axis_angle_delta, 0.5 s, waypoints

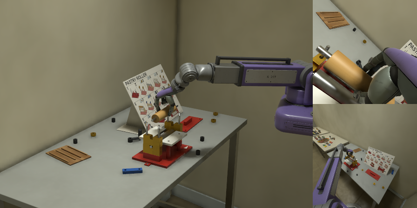R 620 341 1060, -1 -5 -100, 99 -16 0, 34, tips 15 21 121, 23 70 123, 6 70 123, -8 29 64, -17 31 56. Base. Camera -39 2283 1800, 32 -89 -32, -94 -34 1

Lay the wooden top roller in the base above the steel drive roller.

position: -0.3 1.0 -4.4; rotation: 0.16 0.10 -0.98 1.2; gripper: 1.9; thumb: 0.2 2.8 -1.0; index: -0.1 -1.5 -0.3; middle: -0.1 -1.6 -0.6; ring: 0.0 0.0 -0.2; little: 0.0 0.0 0.1
base: 0.0 0.0 0.0
